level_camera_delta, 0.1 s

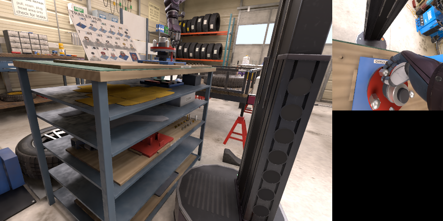R 35 -93 927, -15 92 35, 36 38 -85, 15, tips 10 25 104, 20 55 105, 5 52 104, -8 34 52, -17 33 47. Base. Camera 891, 2 30 95, 100 -5 0

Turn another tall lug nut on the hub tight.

R502500499500496500507t502497500i500505500m500505500r500500501l500500501 B500500500
